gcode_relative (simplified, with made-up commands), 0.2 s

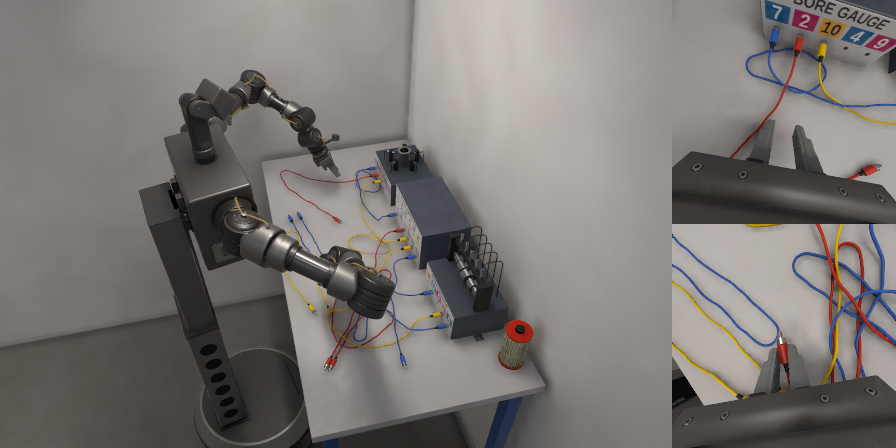R 349 -227 53, 25 32 -91, 79 -62 -1, 13. L 586 327 94, 46 -10 -88, -20 -98 0, 26. Base. Camera -83 -1320 1413, 27 69 -67, 91 -41 -4

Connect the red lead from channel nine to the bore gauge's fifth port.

T1 G91 G1 X5.9 Y0.9 Z11.5 A-2.5 B1.9 C-7.2 S0.0
